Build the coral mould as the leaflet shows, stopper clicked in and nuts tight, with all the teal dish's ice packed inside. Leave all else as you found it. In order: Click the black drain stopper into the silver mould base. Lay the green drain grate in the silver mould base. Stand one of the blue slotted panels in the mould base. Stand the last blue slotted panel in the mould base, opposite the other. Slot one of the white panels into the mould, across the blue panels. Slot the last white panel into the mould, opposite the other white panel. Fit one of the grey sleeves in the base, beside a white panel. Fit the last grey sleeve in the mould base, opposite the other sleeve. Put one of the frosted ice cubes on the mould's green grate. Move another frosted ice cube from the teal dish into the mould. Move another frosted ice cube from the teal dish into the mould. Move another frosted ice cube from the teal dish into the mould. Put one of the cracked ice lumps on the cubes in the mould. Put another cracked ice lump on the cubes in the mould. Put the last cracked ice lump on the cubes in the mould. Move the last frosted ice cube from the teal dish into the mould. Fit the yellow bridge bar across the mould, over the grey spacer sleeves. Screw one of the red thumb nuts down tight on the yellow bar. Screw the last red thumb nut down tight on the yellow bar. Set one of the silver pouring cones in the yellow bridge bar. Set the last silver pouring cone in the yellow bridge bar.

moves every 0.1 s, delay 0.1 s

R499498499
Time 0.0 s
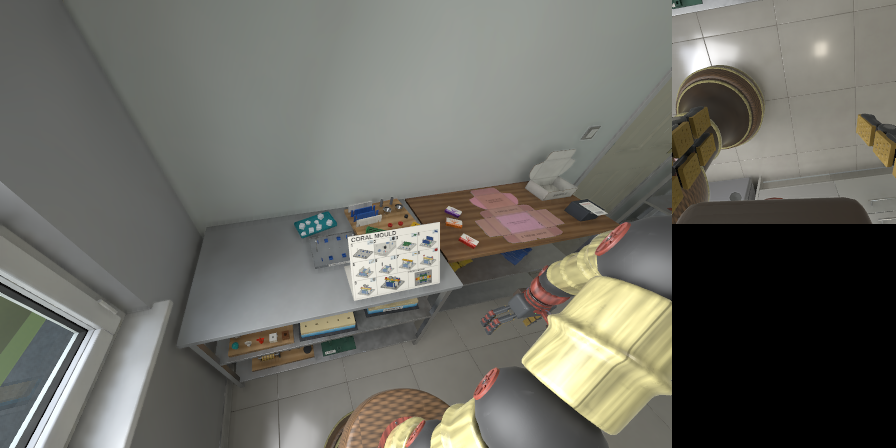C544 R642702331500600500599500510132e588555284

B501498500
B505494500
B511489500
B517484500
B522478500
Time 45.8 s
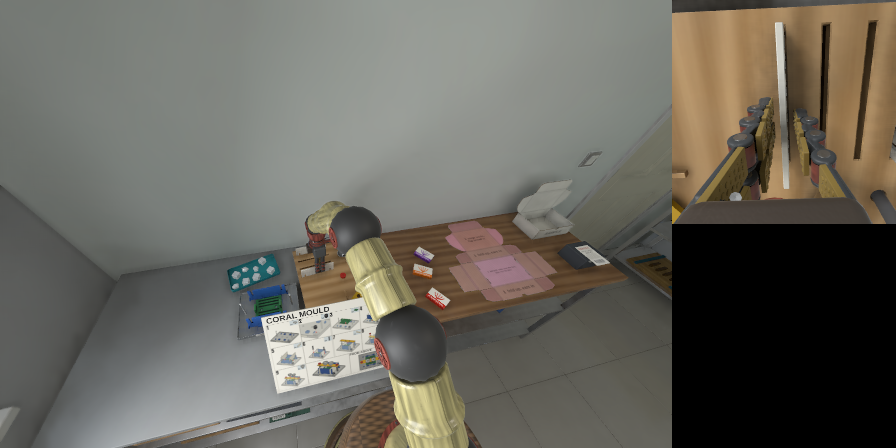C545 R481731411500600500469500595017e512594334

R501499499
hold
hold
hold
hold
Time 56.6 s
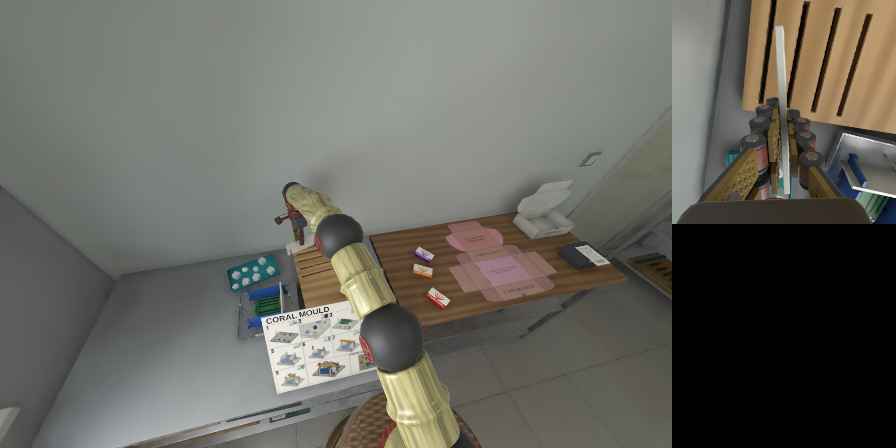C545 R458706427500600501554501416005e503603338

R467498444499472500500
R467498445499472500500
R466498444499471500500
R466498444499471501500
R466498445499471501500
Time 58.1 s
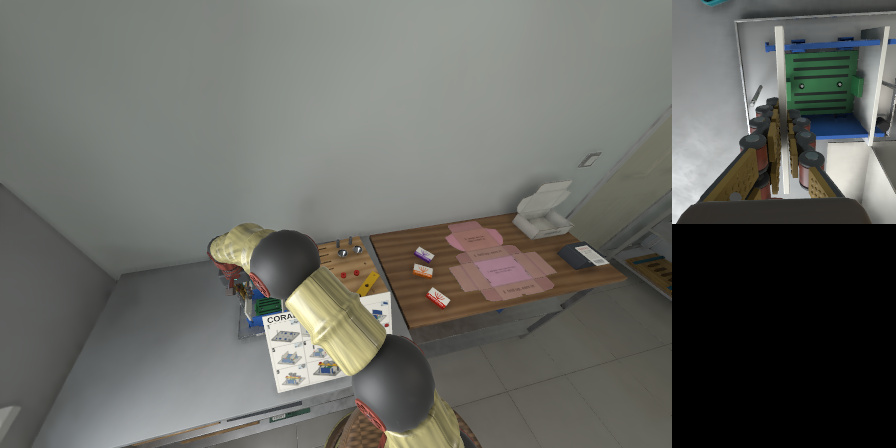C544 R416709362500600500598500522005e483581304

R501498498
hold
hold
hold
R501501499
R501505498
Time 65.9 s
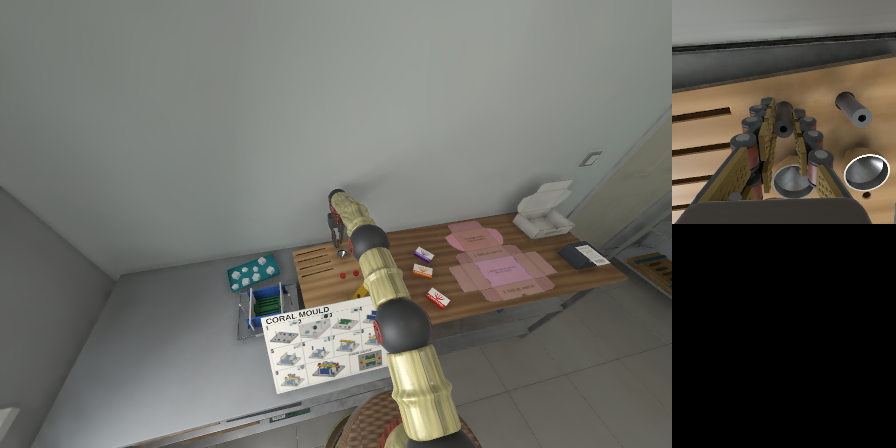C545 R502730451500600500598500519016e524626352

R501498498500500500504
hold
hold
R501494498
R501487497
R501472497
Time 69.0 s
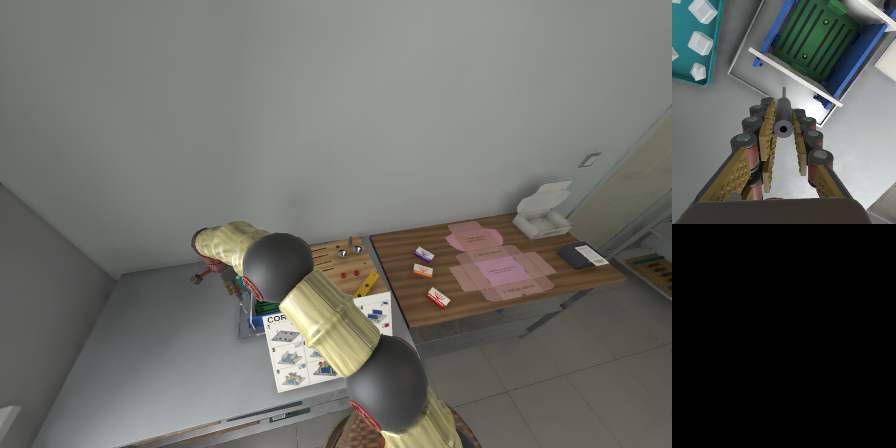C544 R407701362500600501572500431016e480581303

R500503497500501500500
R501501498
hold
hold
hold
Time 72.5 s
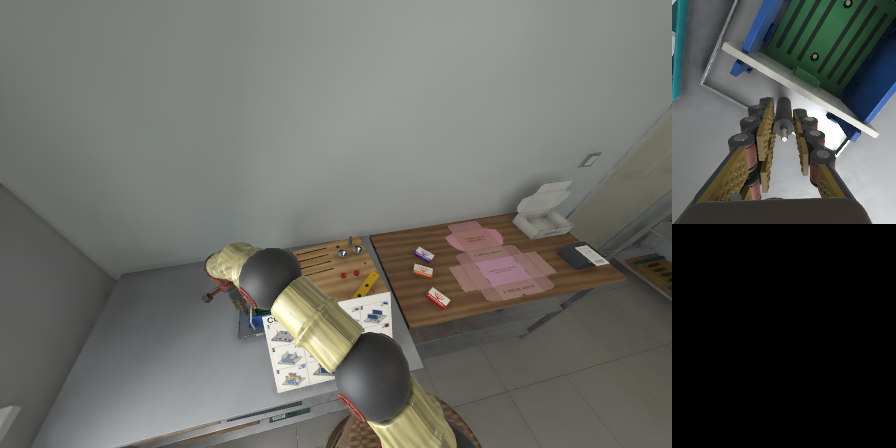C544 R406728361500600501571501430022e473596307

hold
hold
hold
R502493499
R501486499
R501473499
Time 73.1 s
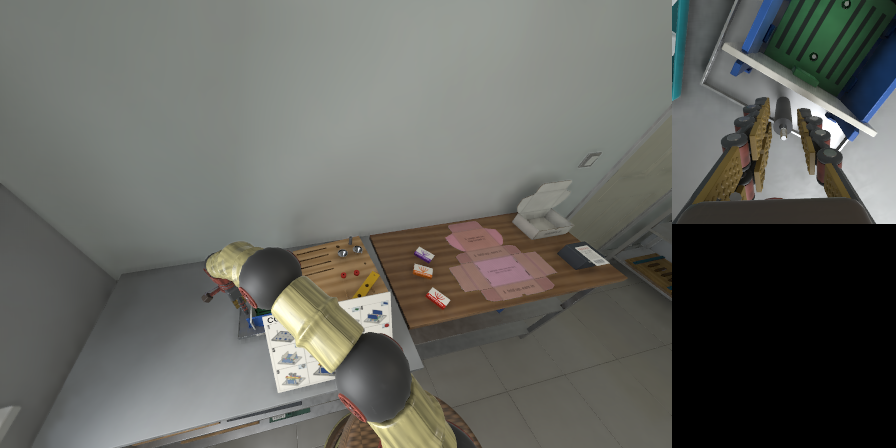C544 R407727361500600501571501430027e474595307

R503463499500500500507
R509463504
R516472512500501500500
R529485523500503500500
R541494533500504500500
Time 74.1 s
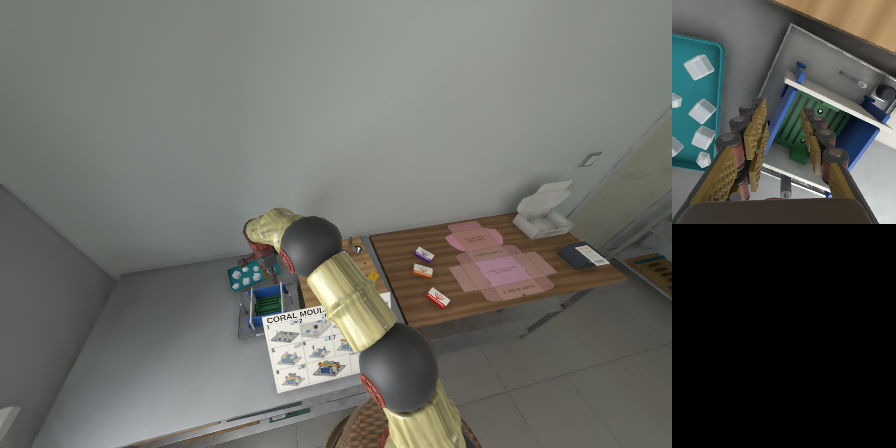C545 R437712387499600501565501424034e491584315

R553502542501505500500
R554503542501504500500
R554504542501504500500
R553504543501505500500
R553505543501505500500
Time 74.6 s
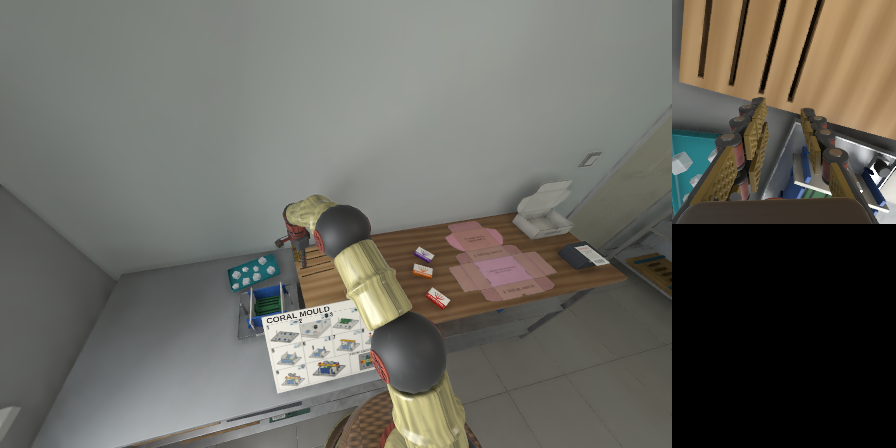C545 R465714410498600501558502418034e505587327

R553506543501504500500
R554506542501504500500
R554506542501505500500
R553505543501505500500
R552505541501505499500
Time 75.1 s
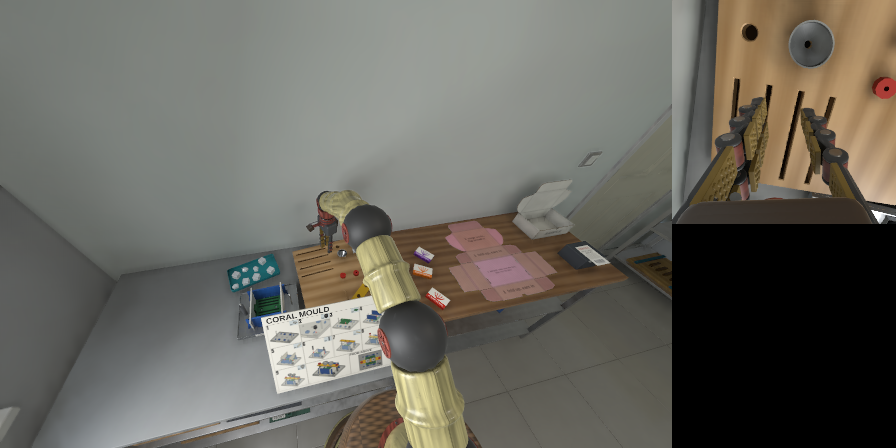C545 R493718433498600502550502414034e519598340

R550504540502504499500
R544503535502504500500
R536503528501503500500
R526502519501502500500
R517501512
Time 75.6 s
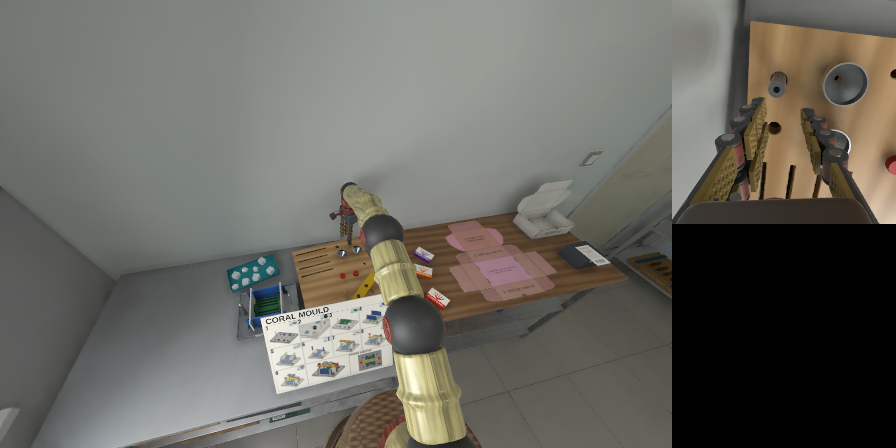C545 R515721452498600502544503410034e531614350

R510499506501501500500
R505499502
hold
hold
hold
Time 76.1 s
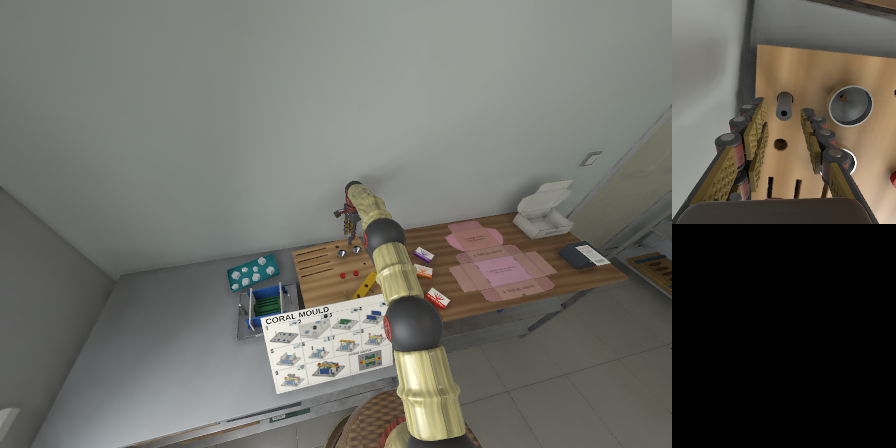C545 R519722455498600503543503410034e533620353

R502500499
R502503499
R502508499
R501511499
R501513498
R501513498500500500476
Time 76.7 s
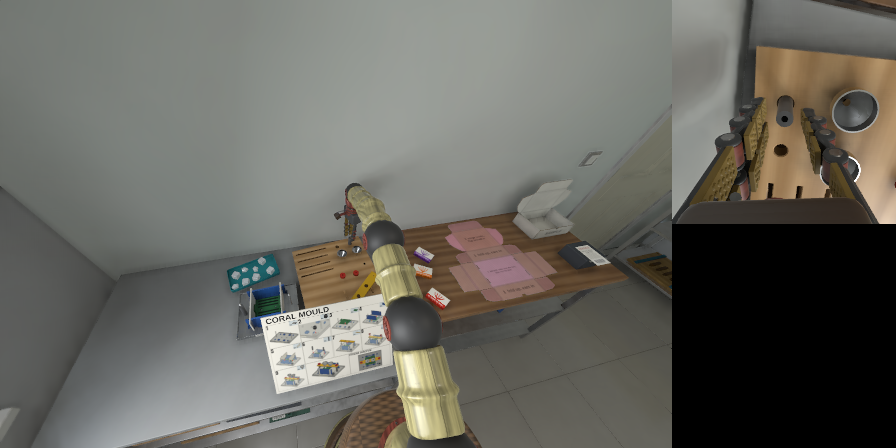C545 R519726456498600503543503410034e533623353

R501509498
R501504498501500500500
hold
hold
hold
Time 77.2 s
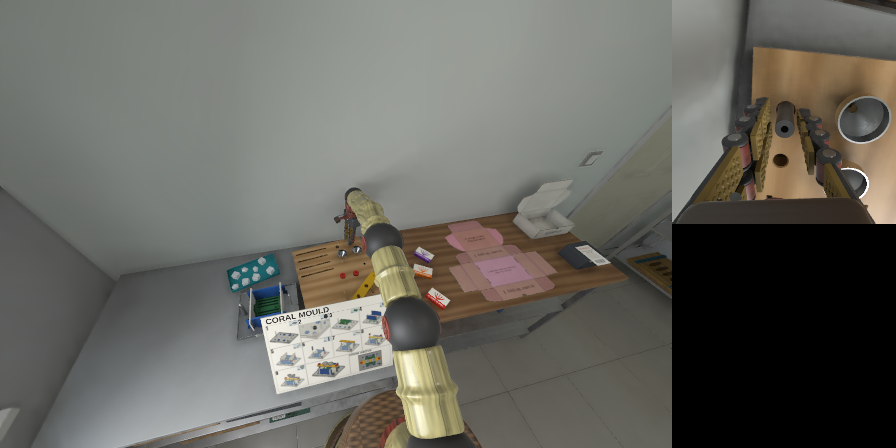C545 R519731455499600503543503410022e533625354

hold
hold
R501498498500500500494
hold
hold
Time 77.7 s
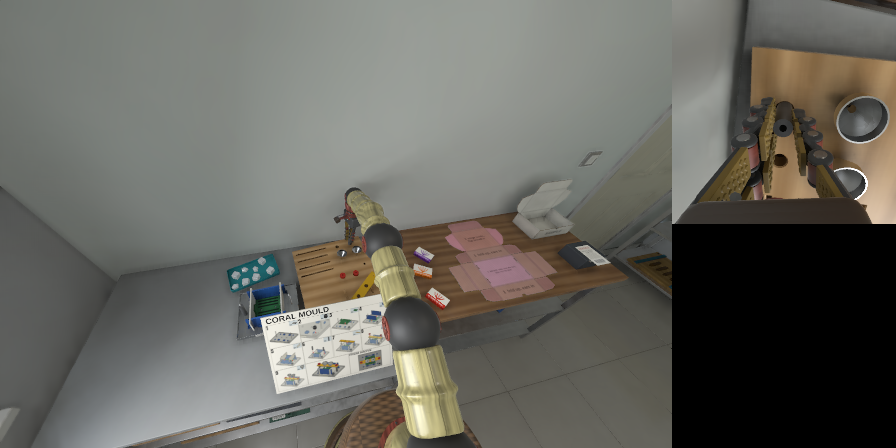C545 R519730456499600503543503410015e533626354

R501493498
R501486498
R501471498
R500458497
R495448490
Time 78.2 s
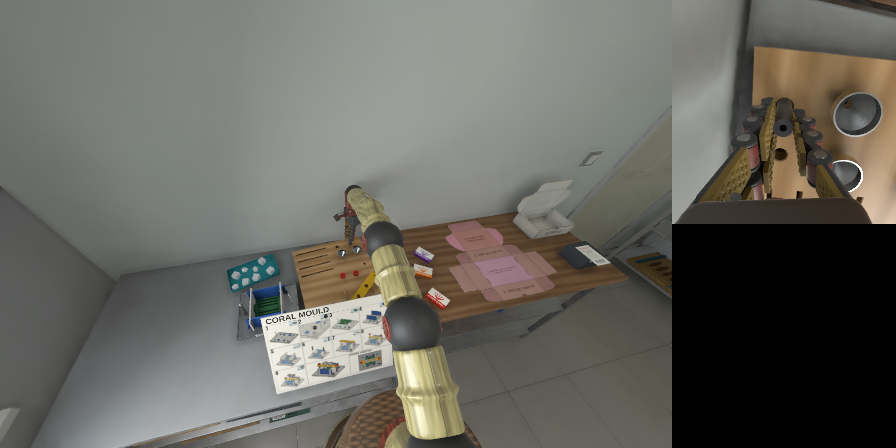C545 R519725455499600503543503410015e533622353

R488448480
R476454467499501500500
R467464455499502500500
R461479447
R458491444498501500500
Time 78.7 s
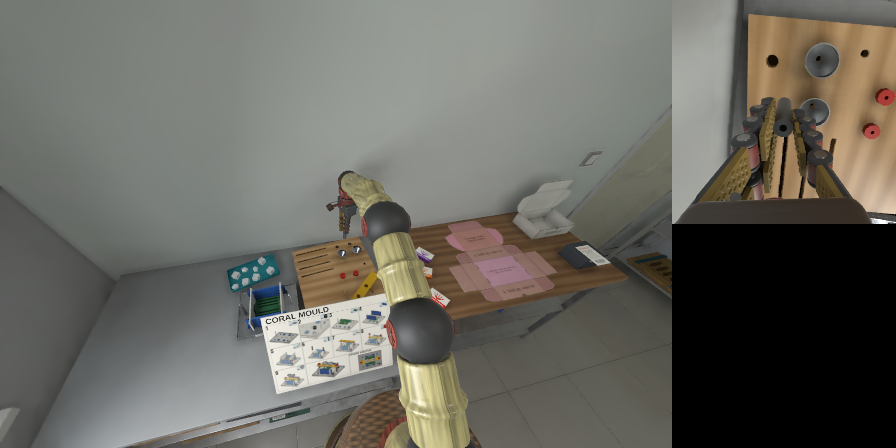C545 R509702443499600504542504409015e529595342

R457499443498502500500
R458499445498502500500
R458498444499502500500
R458498444499502500500
R458498443
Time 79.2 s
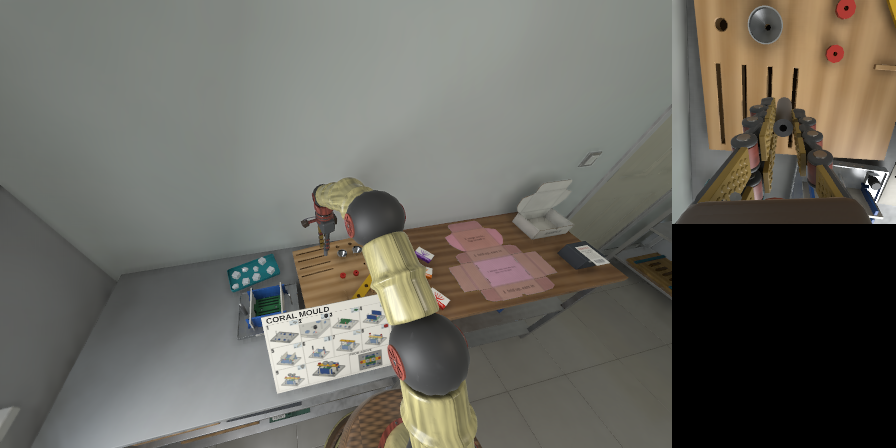C545 R487700414500600503539503408015e519577325

R458499444498501500500
R458499445498502500500
R460500447
R465501453499501500500
R471502461499501500500
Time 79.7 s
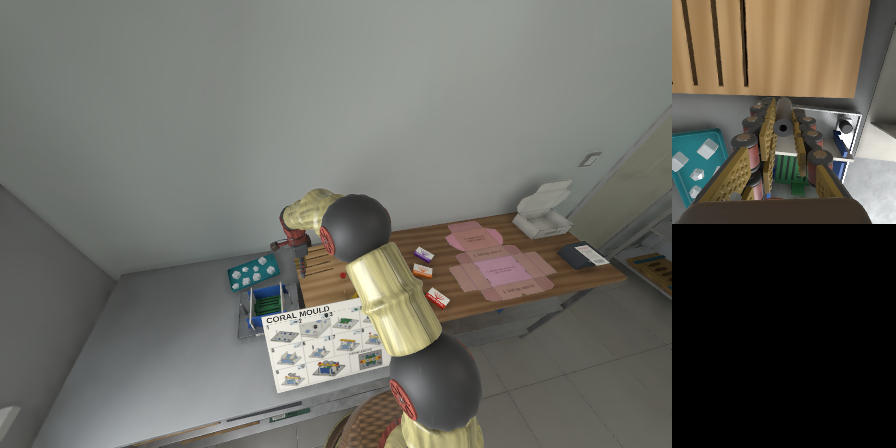C545 R464700386500600502537502407015e509569311

R479504471
R486505481499501501500
R494505489
R498503495
R500501497
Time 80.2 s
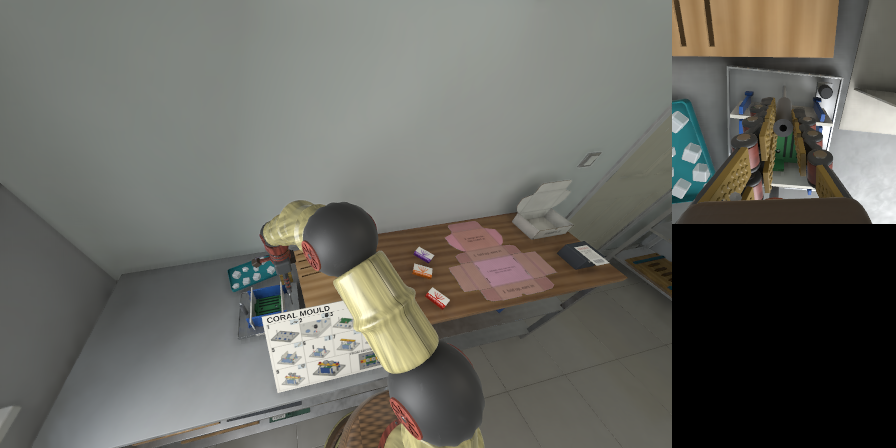C544 R453703372501600501535501406015e504568305

hold
hold
hold
R501499500
R500501501
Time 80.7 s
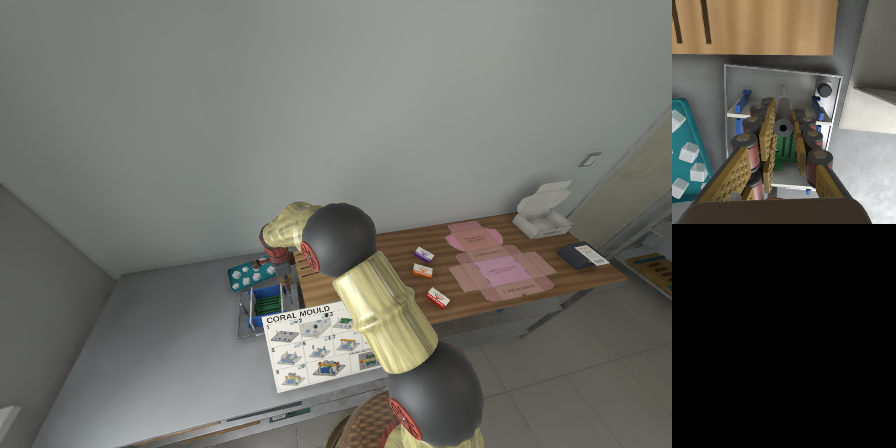C544 R453704372500600501535501406015e503568305

R500503501501500499500
R501504500
R502504499
R502504498
R501504499
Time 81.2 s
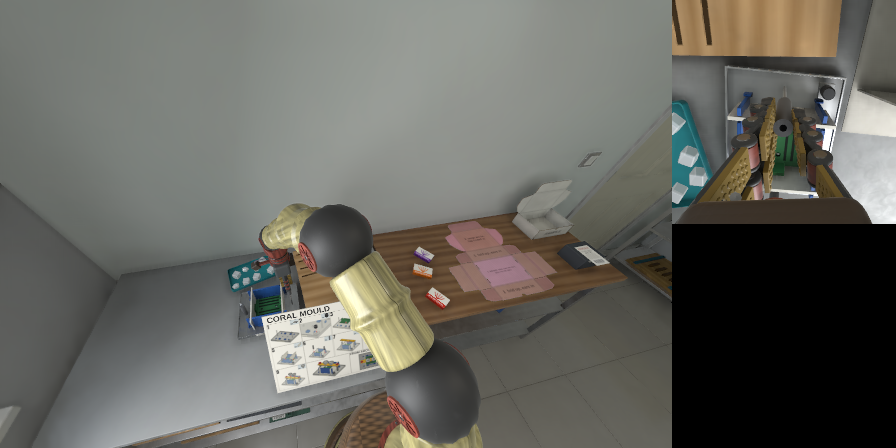C544 R453706372501600501535501407015e502569306

R501501499
hold
hold
hold
R501502499
R501508499
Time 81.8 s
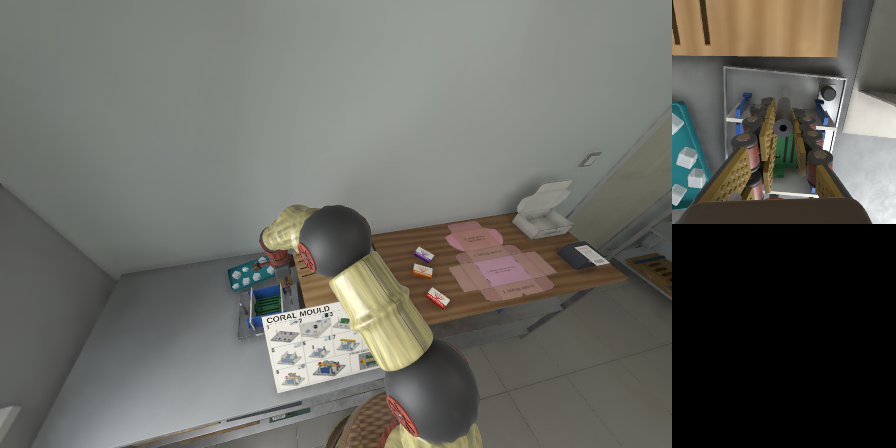C544 R453707372501600501535501406015e502570307

R501515499
R501521499
R502534499
R501537500
R501526500
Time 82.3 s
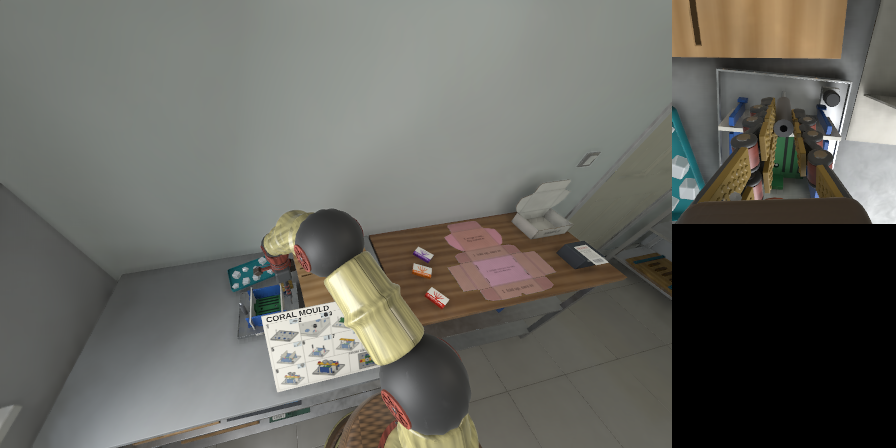C544 R452717373501600501535501407015e498576311

R501519499
R501512499
R501509499
hold
hold
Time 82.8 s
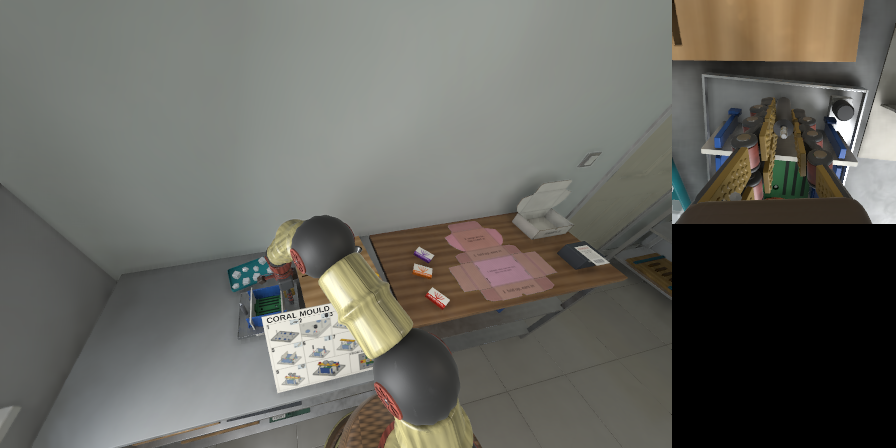C544 R453728372501600501535501407015e497582314

hold
R501498499500500500512
R501498499
hold
R501497499
hold
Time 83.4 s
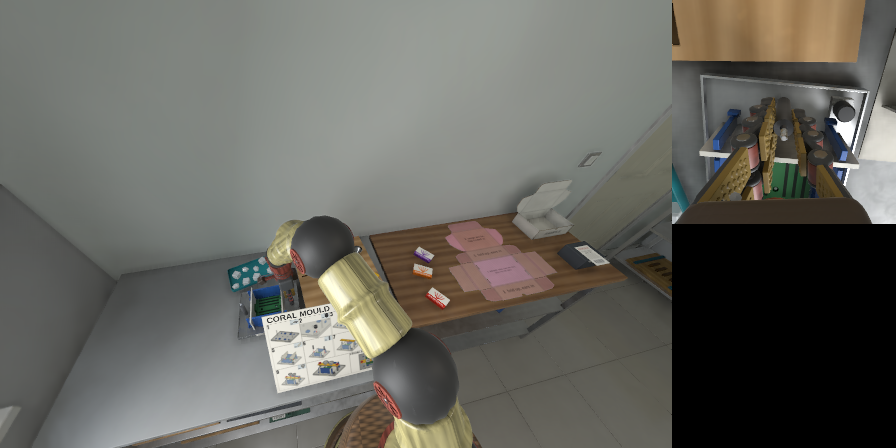C545 R453728372501600501535501407020e497582314

hold
hold
hold
R501494499
R501487499
R501473499
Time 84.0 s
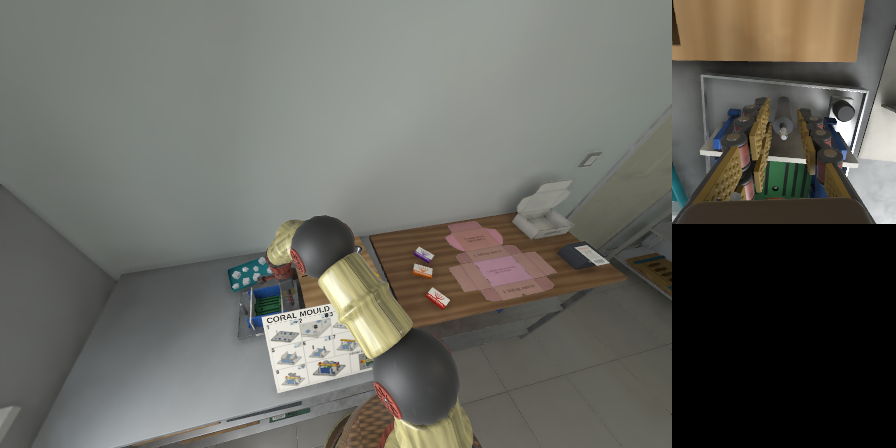C545 R453728372501600501535501407027e497581313

R502462500500500500507
R503458507500497500500
R505462517499493500500
R508475534499487500500
R512489548499482500500
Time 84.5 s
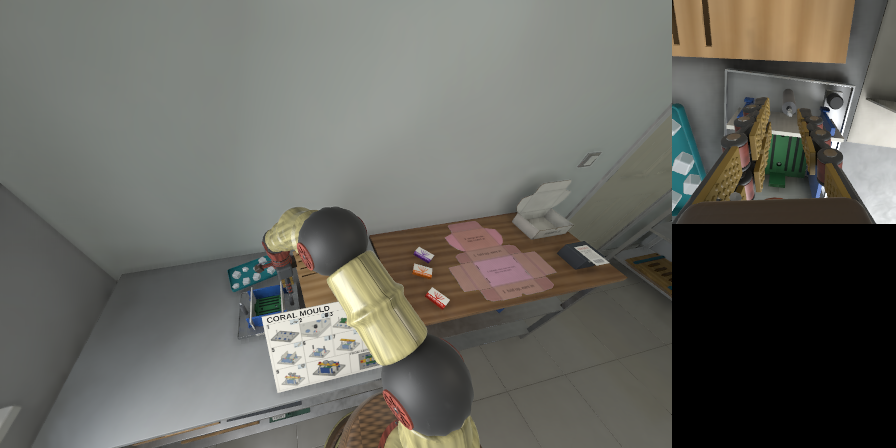C544 R453710376501600501540501408028e501573310

R515500559499478500500
R515504564500476501500
R515509563500476501500
R515514559501476501500
R513521551501479501500
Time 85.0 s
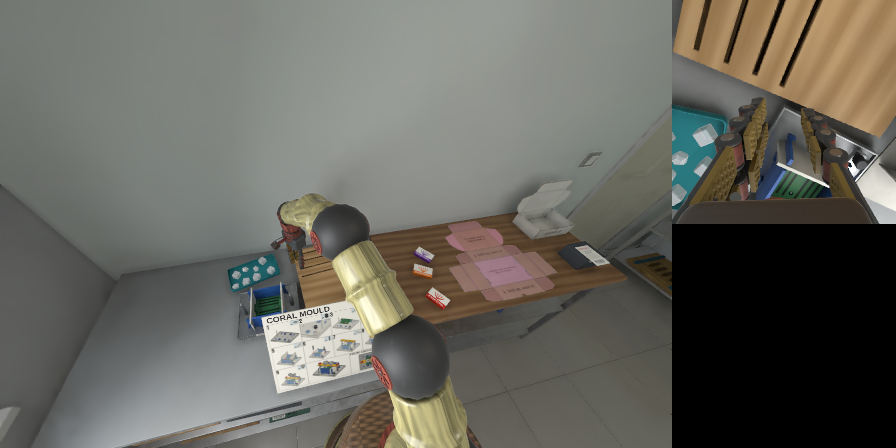C545 R460710406500600499572499431034e504586326

R511526542501483500500
R508528530501488500500
R505526519502492501500
R503521509502496501500
R502515503
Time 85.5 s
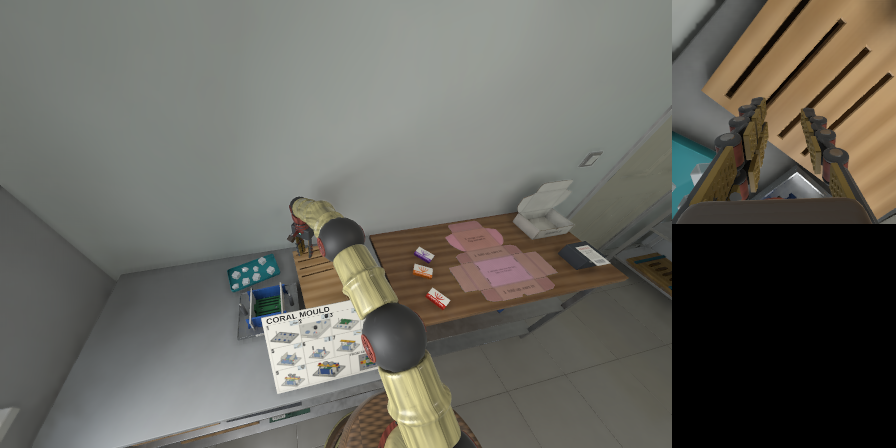C545 R465724426500600499589499454034e505608339

R501508500501499500500
R501503499
hold
hold
hold
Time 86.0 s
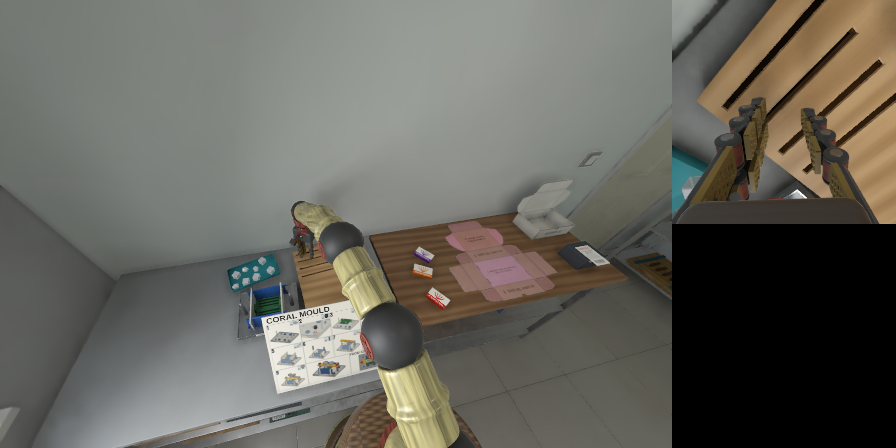C545 R465729428500600500590500456034e505612341

B500503500
B498511500
B497522500
B495533500
R498499498 B494542499
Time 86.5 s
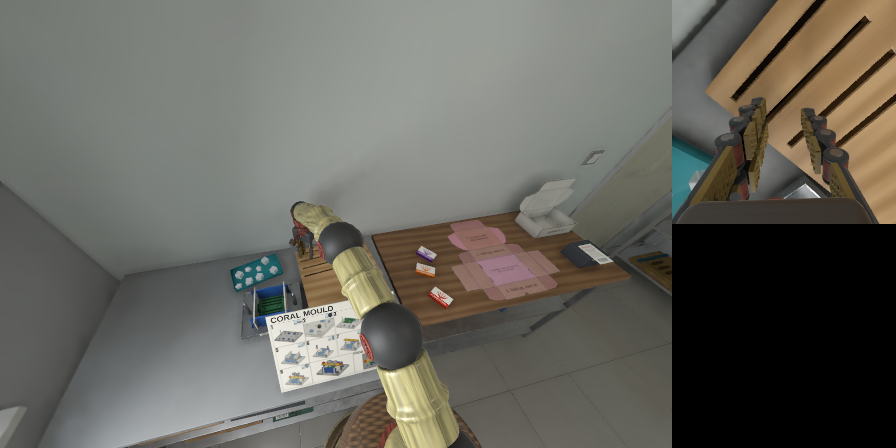C545 R464729427499600500590500456034e504612341

B492548499
B492551500
B492550500
B493547500
B494542499
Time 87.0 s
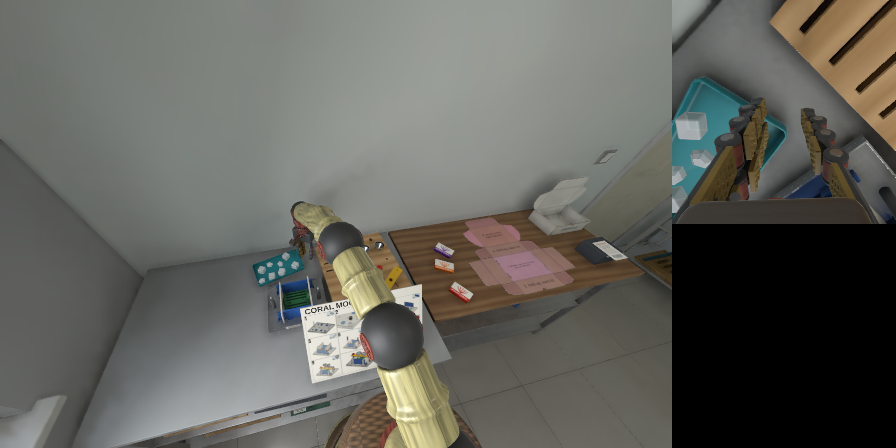C545 R466729428500600500590500456034e508612342

B495533500
B496522500
B498511500
hold
hold
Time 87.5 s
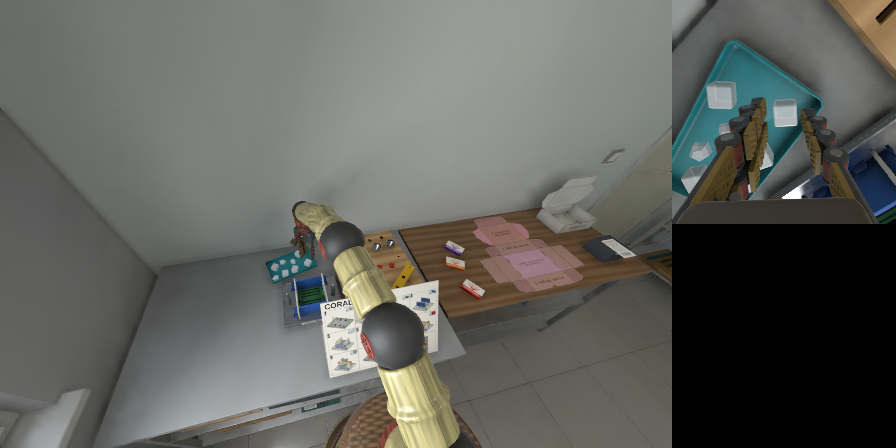C545 R467729428500600500590500456034e507611342

hold
hold
R497501497
R497504496
R499506497
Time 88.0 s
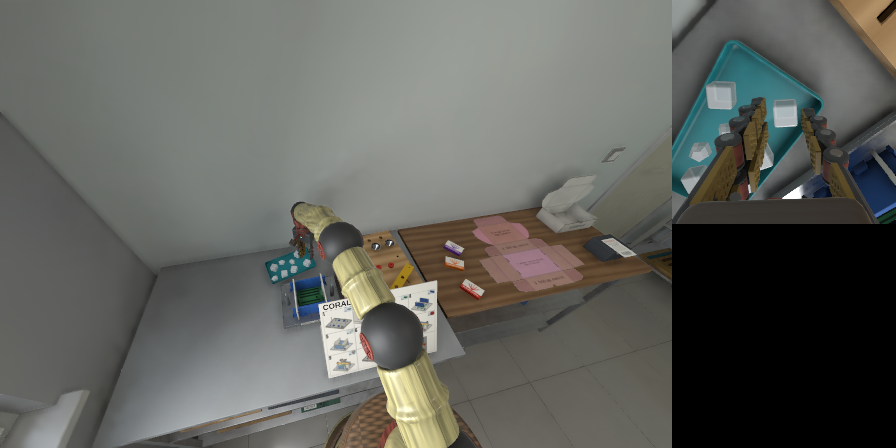C545 R465730428500600500590500456034e505612341

R501506499
R502503499
hold
hold
hold
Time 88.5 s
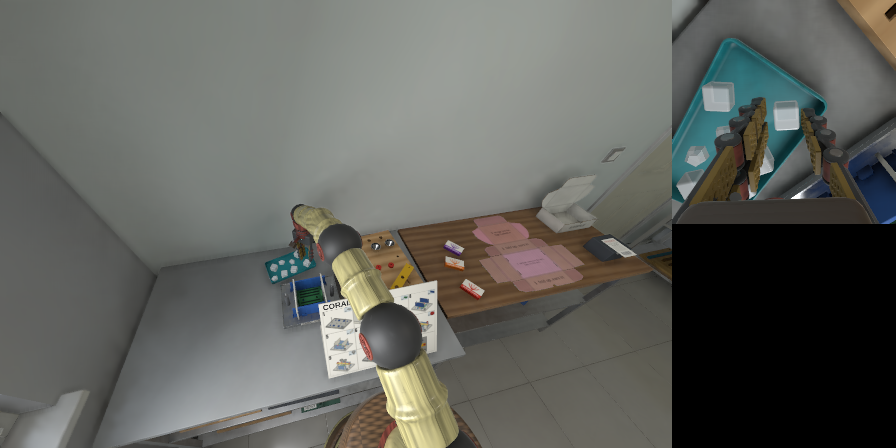C545 R464733427500600500590500456034e504614341

hold
hold
R502501498500499500500
R502503498500498500500
R502509498
R502512499501499500488
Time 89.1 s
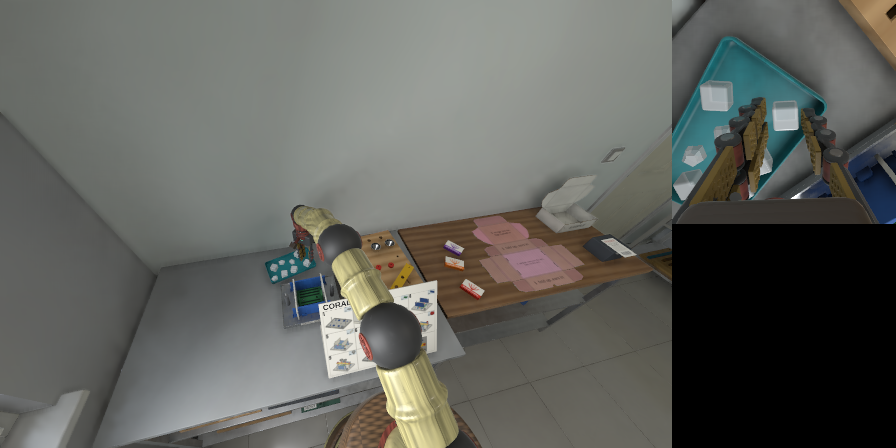C545 R465734427500600500590500457034e504615342

R502511498
R501506498
hold
hold
hold
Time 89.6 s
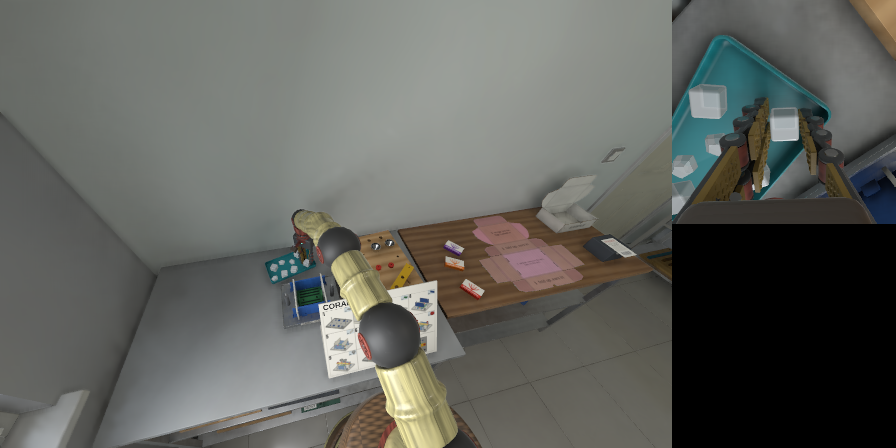C545 R465739427500600500591500458028e504617342

hold
R501498499500500500494
hold
hold
hold
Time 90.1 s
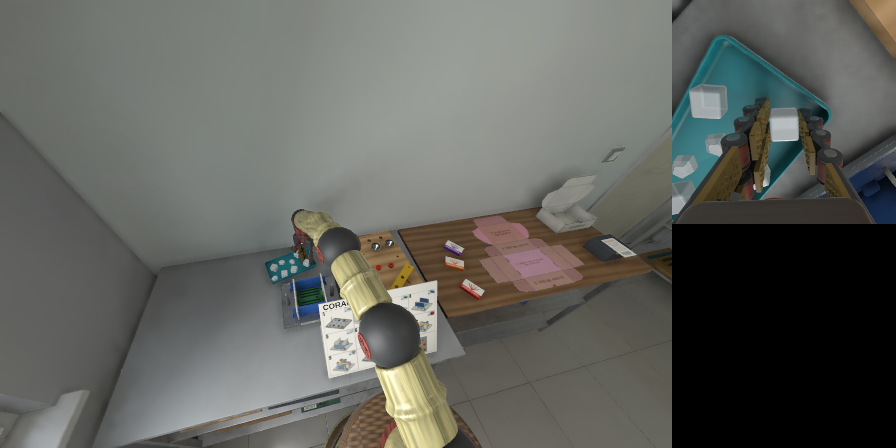C545 R465739427500600500591500458027e504618342

R501493498
R501486498
R501471499
R502458497
R503450489500496500500
R505453476499491500500
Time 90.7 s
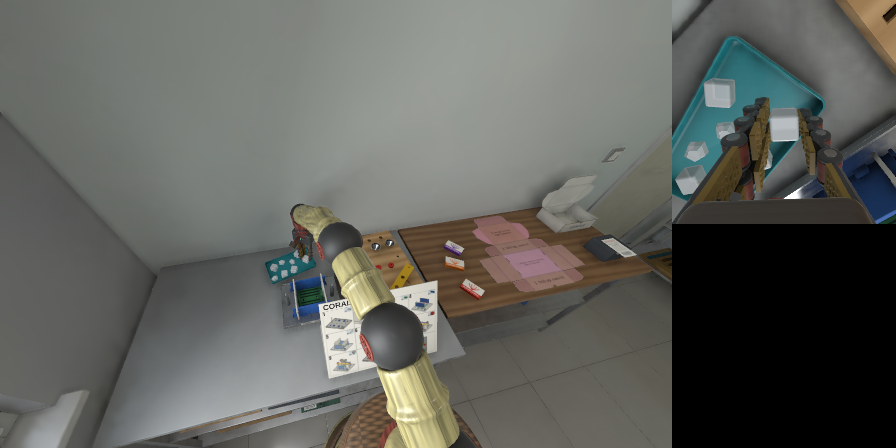C545 R465729426500600501591500458027e505610340

R507465459499485500500
R509480444499479500500
R510492435499475499500
R510496434499474499500
R510500440499476500500
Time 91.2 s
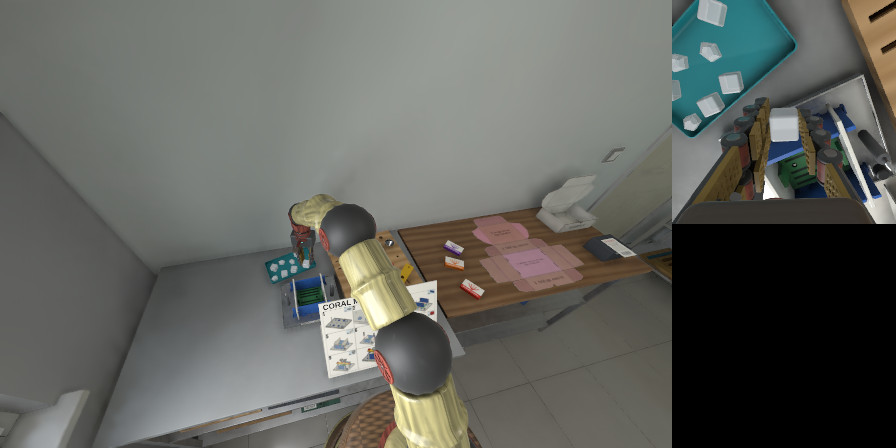C545 R468714404500600501599500487027e508584325

R509502449499480500500
R507504462498485500500
R505504475499490500500
R503503486499494500500
R502502492
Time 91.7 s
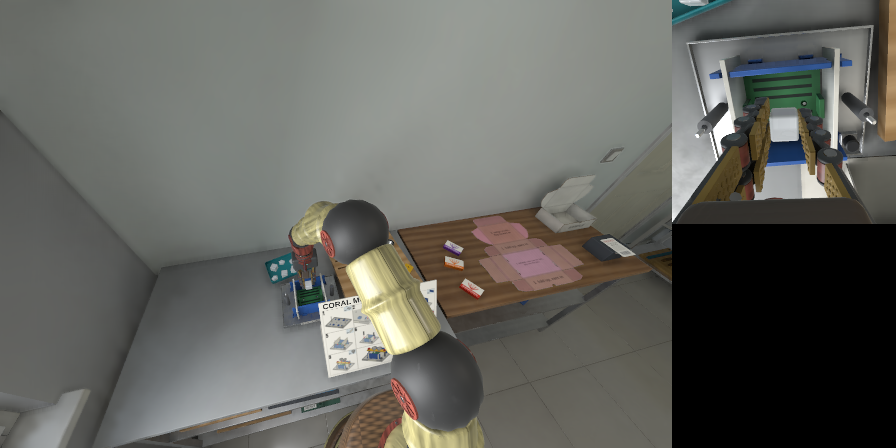C544 R471716382500600500598500520027e510574314

R501500496
R501499498
hold
hold
R501502499
R502507499
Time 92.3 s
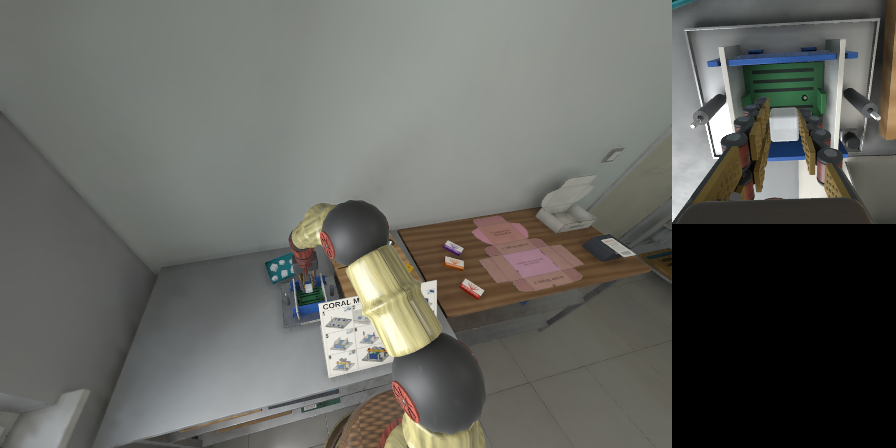C545 R472717379500600500598500522027e510573314

R502514499
R501518500
R501523499
R501524499
R501521499501499500500
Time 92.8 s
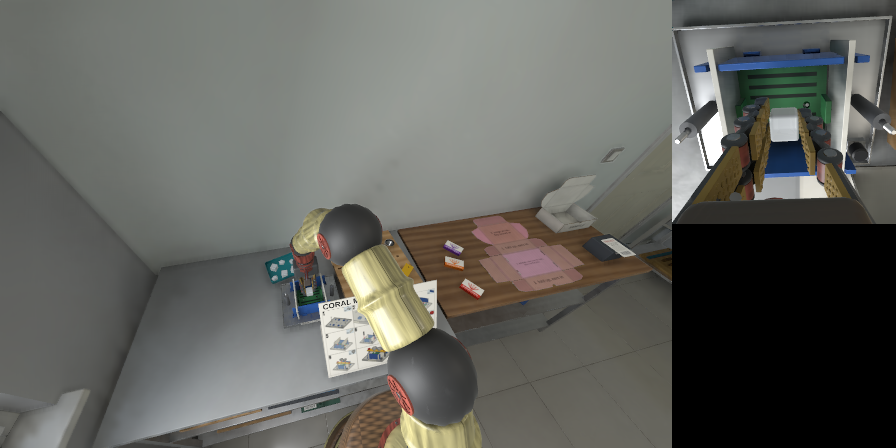C545 R472726380500600499598500522027e508579317

R501516499
R501510499
R502505499
R502501499
hold
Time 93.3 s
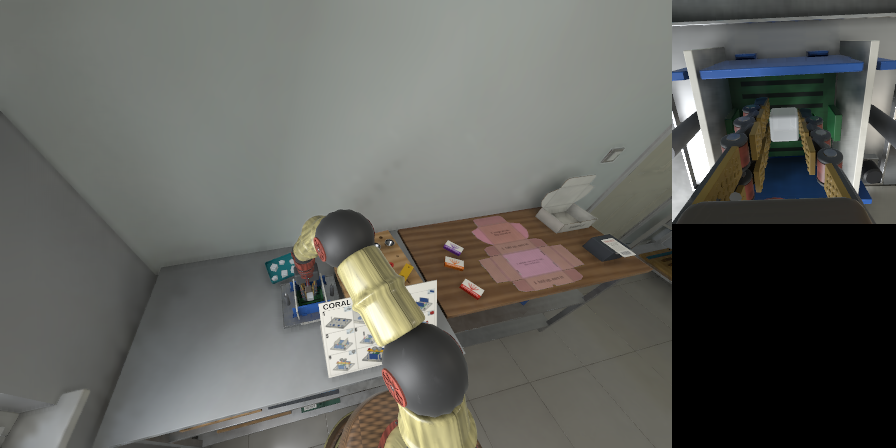C545 R472734379500600500597500523027e506584320

hold
R501498499500500500510
R501497499500500500506
hold
hold
hold
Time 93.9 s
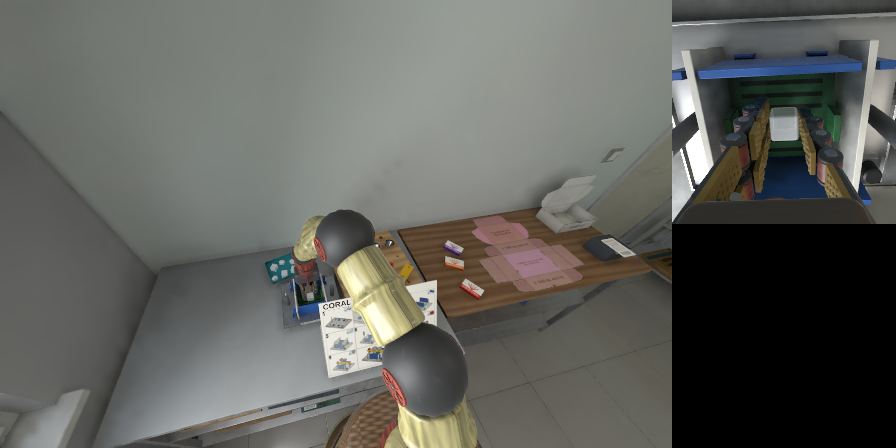C545 R472734379500600500597500523029e506584320

hold
hold
hold
R501494499
R501488499
R500475499
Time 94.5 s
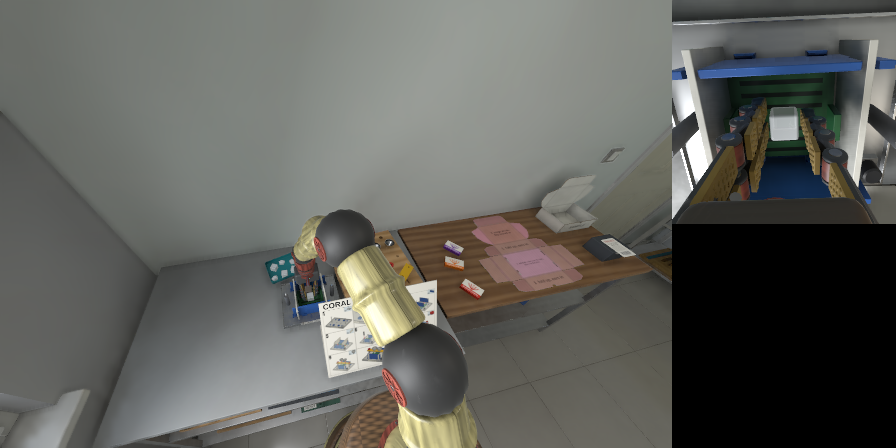C545 R472734379500600500597500523033e506583320

R500465499500499500504
R497462503500494500500
R493468506499486500500
R484481514499474500500
R477492520500463500500
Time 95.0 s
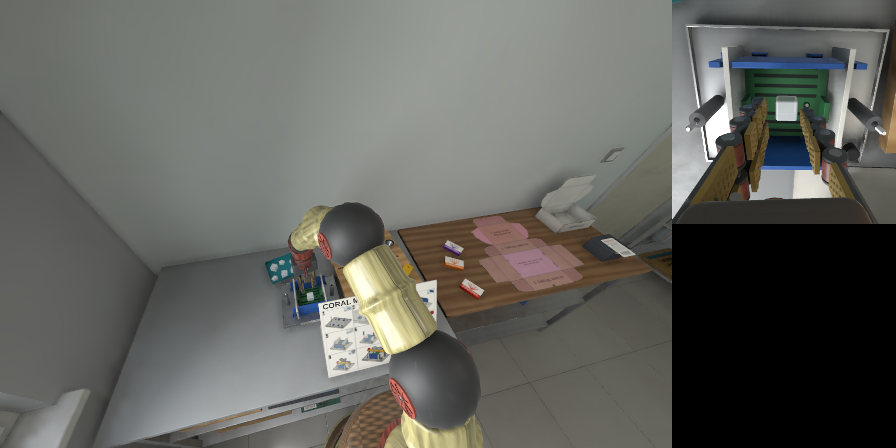C544 R469717382500600500593500537033e507576316

R473498522500456500500
R472498523500454501500
R472498523500453501500
R473498523501453501500
R472498524501453501500
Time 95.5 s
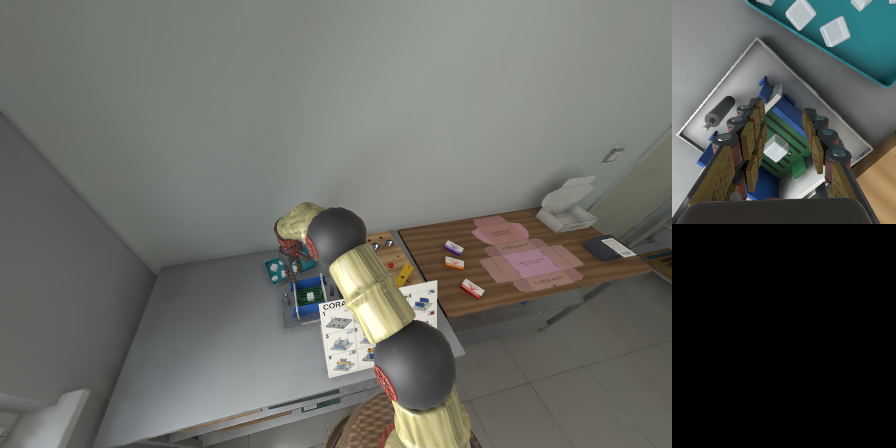C545 R454717394500600499536500593037e500586322

R472499523500453501500
R471500524500453501500
R472504524501453501500
R472508524501453501500
R473512523501454501500
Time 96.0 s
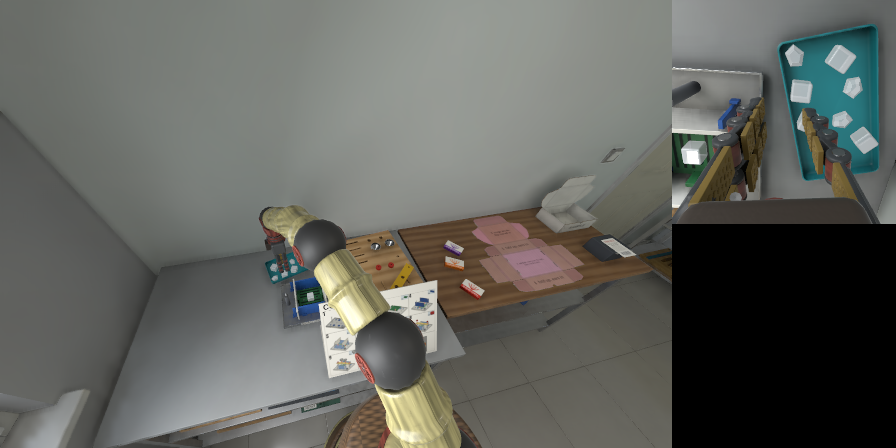C545 R440718406501600499460501591037e493599328

R474516521501457501500
R477519519501461501500
R482519514501469501500
R488518509501477501500
R494513505501486501500
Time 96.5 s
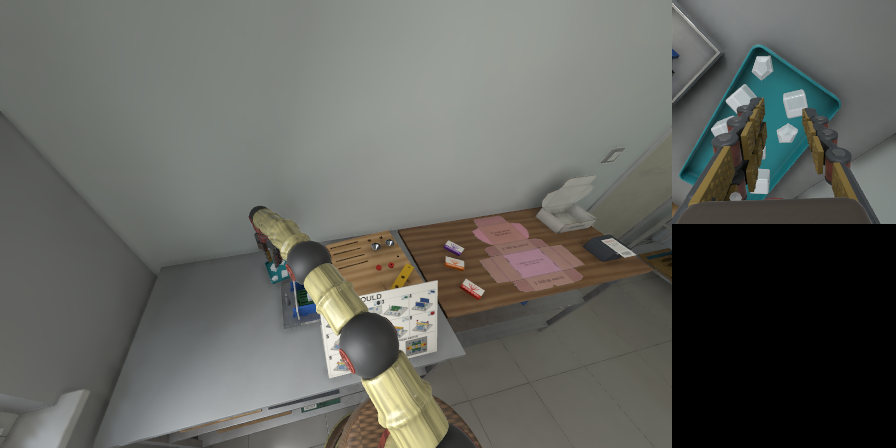C545 R427728417501600499407501536037e485628335

R499509502501493501500
R501503499
R502500498500500501500
R502499498
hold
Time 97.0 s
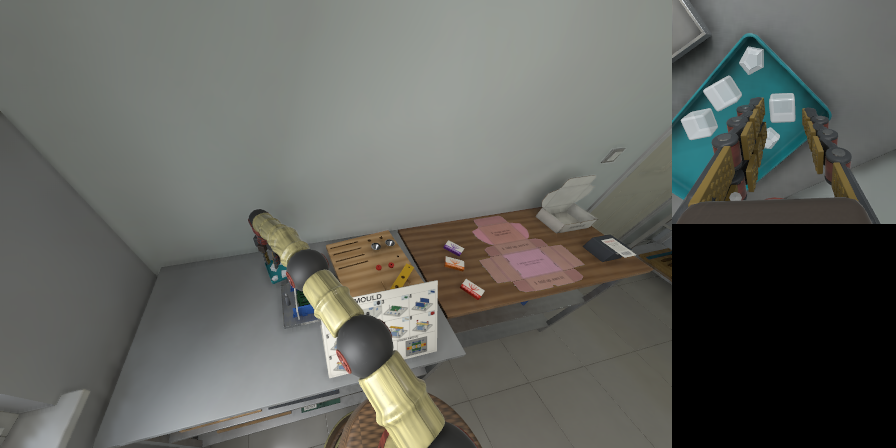C545 R425732419500600500404500527037e484632336

hold
hold
hold
hold
R503497496
hold
